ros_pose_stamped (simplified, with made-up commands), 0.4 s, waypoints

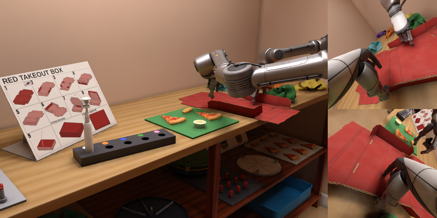R 656 -120 907, -2 -21 -98, 9 97 -21, 46, tips 12 8 133, 16 93 135, 7 47 80, -10 44 71. L 761 117 959, 9 -22 -97, -38 89 -24, 37, tips 13 -14 127, 16 -88 129, 7 -47 80, -11 -43 71. Base. Camera -225 1346 1360, 71 -64 -30, -67 -74 0
right_pose: {position: {x: 0.6558, y: -0.1204, z: 0.9074}, orientation: {x: -0.045, y: -0.993, z: 0.106, w: 0.003}}
right_gripper: {position: 0.0461}
right_thumb: {thumb_x: 0.0117, thumb_y: 0.0077, thumb_z: 0.1325}
right_index: {index_x: 0.0163, index_y: 0.0928, index_z: 0.1353}
right_middle: {middle_x: 0.0070, middle_y: 0.0472, middle_z: 0.0802}
right_ring: {ring_x: -0.0105, ring_y: 0.0437, ring_z: 0.0714}
left_pose: {position: {x: 0.7606, y: 0.1174, z: 0.9592}, orientation: {x: -0.200, y: 0.972, z: -0.118, w: 0.022}}
left_gripper: {position: 0.0370}
left_thumb: {thumb_x: 0.0133, thumb_y: -0.0143, thumb_z: 0.1272}
left_index: {index_x: 0.0157, index_y: -0.0880, index_z: 0.1285}
left_middle: {middle_x: 0.0069, middle_y: -0.0470, middle_z: 0.0803}
left_ring: {ring_x: -0.0110, ring_y: -0.0435, ring_z: 0.0714}
base: {forward: 0.0000, left: 0.0000, turn_left: 0.000}

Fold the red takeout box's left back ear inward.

right_pose: {position: {x: 0.6548, y: -0.1229, z: 0.8898}, orientation: {x: -0.046, y: -0.990, z: 0.130, w: 0.008}}
right_gripper: {position: 0.0557}
right_thumb: {thumb_x: 0.0119, thumb_y: 0.0077, thumb_z: 0.1325}
right_index: {index_x: 0.0154, index_y: 0.1118, index_z: 0.1318}
right_middle: {middle_x: 0.0070, middle_y: 0.0472, middle_z: 0.0803}
right_ring: {ring_x: -0.0105, ring_y: 0.0435, ring_z: 0.0710}
left_pose: {position: {x: 0.7774, y: 0.0972, z: 0.9082}, orientation: {x: -0.201, y: 0.972, z: -0.117, w: 0.013}}
left_gripper: {position: 0.0368}
left_thumb: {thumb_x: 0.0131, thumb_y: -0.0147, thumb_z: 0.1273}
left_middle: {middle_x: 0.0068, middle_y: -0.0470, middle_z: 0.0804}
left_ring: {ring_x: -0.0110, ring_y: -0.0436, ring_z: 0.0710}
base: {forward: 0.0000, left: -0.0002, turn_left: 0.000}
